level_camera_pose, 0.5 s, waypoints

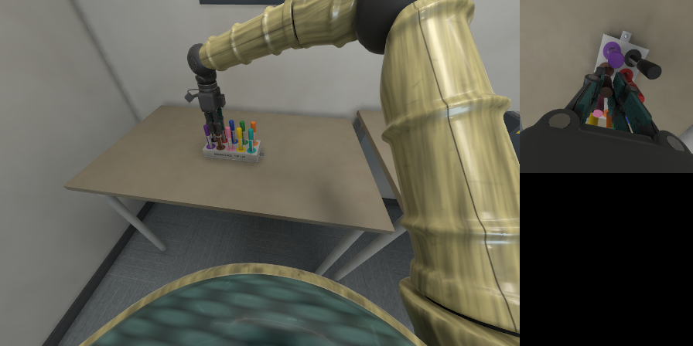R -174 376 612, 0 100 0, 15 0 99, 17. Base. Camera 518, 0 72 69, 100 0 0
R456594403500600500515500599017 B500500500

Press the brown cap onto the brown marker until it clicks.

R456598403501600499515501599001
